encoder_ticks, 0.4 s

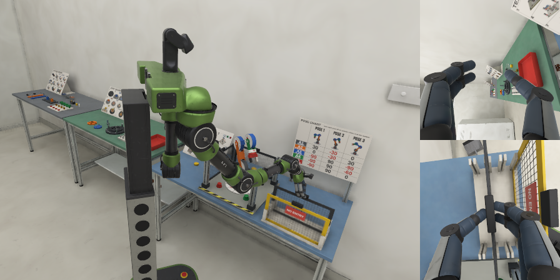R joints -15 36 61 -6 -50 153, 771 -103 991, 25 -34 -91, -82 -57 -1, 7, tips 0 -12 144, 12 13 146, -12 13 146. L joints 78 -17 140 0 -77 0, 181 661 1175, 22 97 -7, -2 -7 -100, 49, tips 0 34 146, 12 -33 146, -12 -32 146. Torso joints 734. Base. Camera -167 -1048 1842, 32 85 -41, 94 -32 6
1879,2455,2737,1978,1480,3789,7,0,-12,144,12,13,146,-12,13,146,2931,1852,3646,2051,1168,2045,49,0,34,146,12,-33,146,-12,-32,146,734,0,0,2048

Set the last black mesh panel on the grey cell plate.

1878,2471,2845,1986,1356,3775,0,0,19,125,12,-12,134,-12,-13,133,2931,1852,3646,2051,1168,2045,49,0,34,145,12,-33,146,-12,-33,146,734,0,0,2048
